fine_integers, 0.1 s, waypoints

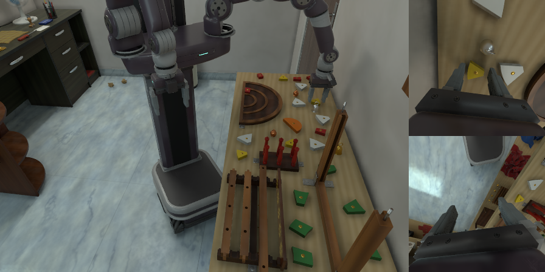R 326 -127 232, 0 0 -100, 0 100 0, 94. L 296 579 31, -1 -1 -100, -50 -87 1, 52. Base. Camera 1078 -322 745, -71 29 -65, 41 91 -4
32561,-12739,23241,2,-31398,30,9400,29599,57930,3116,30269,-8085,-46,5242,0,0,0

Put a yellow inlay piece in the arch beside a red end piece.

32507,-12837,23240,0,-31407,14,9400,29591,57874,1955,30310,-8238,-32,5242,56,12,-13
